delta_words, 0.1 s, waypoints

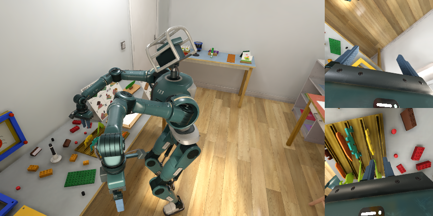R -497 810 990, 0 100 0, -96 0 27, 24. L -128 569 362, 0 100 0, 26 0 -96, 110. Base. Camera 932, 2 55 84, 100 -3 0

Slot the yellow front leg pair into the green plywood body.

R right 3 down 6 near 13 cw 1 L right 0 B500501500
